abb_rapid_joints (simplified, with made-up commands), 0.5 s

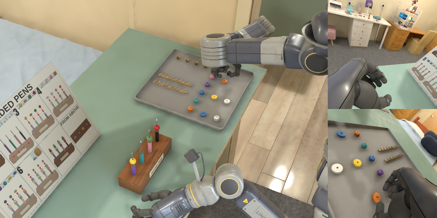R joints 18 75 108 96 -45 -99 -130, 315 -494 27, -1 0 -100, 99 17 -1, 15, tips 17 26 106, 17 68 108, 6 43 74, -10 40 66, -22 39 60. L joints 56 12 -71 121 -22 -71 100, 526 190 160, 73 -37 -57, -45 -89 0, 25, tips 15 -27 124, 21 -66 125, 4 -67 125, -12 -67 122, -27 -69 109. Torso joints 626. Base. Camera 393 808 1111, 9 -71 -70, -99 -12 0
T_ROB_R: MoveAbsJ [18.2,75.2,107.7,96.3,-44.6,-98.7,-130.4], v10, fine, tool0;
T_ROB_R: g_MoveTo 14.9;
T_ROB_R: Set_thumb [17.1,25.6,106.4];
T_ROB_R: Set_index [17.3,67.8,108.0];
T_ROB_R: Set_middle [6.2,43.2,74.4];
T_ROB_R: Set_ring [-10.2,40.0,66.1];
T_ROB_R: Set_little [-21.7,39.4,60.0];
T_ROB_L: MoveAbsJ [55.9,11.5,-71.0,120.6,-22.1,-70.6,100.0], v10, fine, tool0;
T_ROB_L: g_MoveTo 24.6;
T_ROB_L: Set_thumb [15.1,-27.0,124.3];
T_ROB_L: Set_index [20.9,-66.4,125.3];
T_ROB_L: Set_middle [4.1,-66.8,125.2];
T_ROB_L: Set_ring [-12.4,-67.0,121.7];
T_ROB_L: Set_little [-27.4,-69.1,109.2];
Set_torso [625.9];
Set_base [0.0,0.0,0.0];

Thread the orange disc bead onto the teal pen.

T_ROB_R: MoveAbsJ [18.1,72.1,110.5,93.4,-41.0,-95.7,-130.6], v60, fine, tool0;
T_ROB_R: Set_thumb [17.4,25.0,106.4];
T_ROB_R: Set_index [17.3,67.9,108.1];
T_ROB_R: Set_middle [6.1,43.4,74.4];
T_ROB_R: Set_ring [-10.2,40.0,66.2];
T_ROB_R: Set_little [-21.4,39.4,60.1];
T_ROB_L: g_MoveTo 25.0;
T_ROB_L: Set_thumb [15.1,-26.8,124.3];
T_ROB_L: Set_index [20.9,-67.0,125.5];
T_ROB_L: Set_middle [4.1,-66.7,124.8];
T_ROB_L: Set_ring [-12.4,-67.1,121.7];
T_ROB_L: Set_little [-27.3,-69.1,109.2];
Set_base [-0.1,-0.1,0.0];
